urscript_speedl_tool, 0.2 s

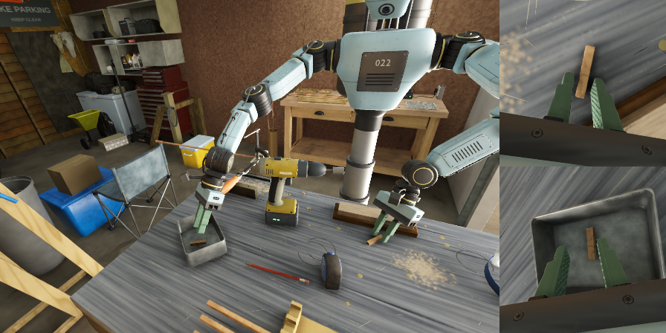R -184 497 526, -36 83 -43, -48 23 85, 34. L 355 551 510, -40 90 -19, -43 0 90, 22. Camera 568, -3 50 87, 100 6 0

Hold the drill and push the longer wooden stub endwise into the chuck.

speedl(in_tool([0.000, 0.000, 0.000, 0.00, 0.00, 0.00]), a=5) # right
rq_move(177) # right
speedl(in_tool([-0.005, 0.001, 0.006, 0.00, 0.00, 0.00]), a=5) # left
rq_move(205) # left
